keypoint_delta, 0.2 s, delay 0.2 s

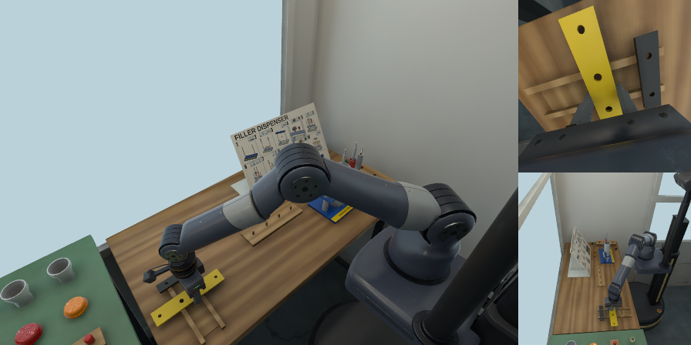R -209 758 423, 0 100 0, -64 0 77, 43. Base. Camera 778, -2 62 79, 100 3 0

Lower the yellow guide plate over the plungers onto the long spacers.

R564451539496501504503500496 B500500500
